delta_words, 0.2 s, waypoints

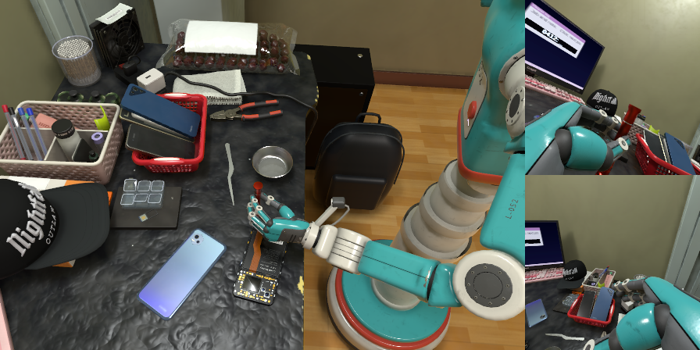R 65 288 687, -17 61 -77, -98 -5 17, 63, tips 10 -8 81, 14 69 82, 3 70 83, -8 70 80, -19 69 68. L 6 538 357, -57 -2 82, 79 27 56, 6, tips 12 -25 81, 13 -42 84, 2 -40 83, -9 -39 81, -14 -26 40. Camera 632, 2 80 60, 100 -2 0

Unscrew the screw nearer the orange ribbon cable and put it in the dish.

R right 0 tipaway 0 L down 1 away 1 ccw 8 close 6t499486494i500511497m500505498r500501500l501500500
